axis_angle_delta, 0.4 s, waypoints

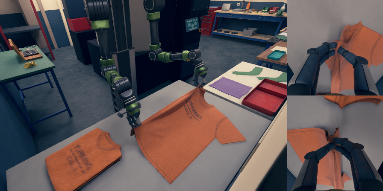R 514 -326 154, 4 0 -100, -100 0 -4, 0, tips 0 -8 145, 12 5 146, -12 5 146. L 514 284 154, 4 0 -100, 100 -6 4, 0, tips 0 13 144, 12 -4 146, -12 -5 146. Base. Camera 1000 -645 762, -64 51 -58, 64 77 -3

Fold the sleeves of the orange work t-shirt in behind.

right position: 4.1 0.0 6.1; rotation: -0.02 -1.00 0.00 5.1; thumb: 0.0 2.9 -1.8; index: 0.0 -2.2 -1.3; middle: 0.0 -2.3 -1.3
left position: 4.0 0.1 6.1; rotation: 0.00 -0.99 -0.12 5.4; thumb: 0.0 -2.9 -1.7; index: 0.0 2.3 -1.3; middle: 0.0 2.4 -1.3
base: 0.0 0.0 0.0
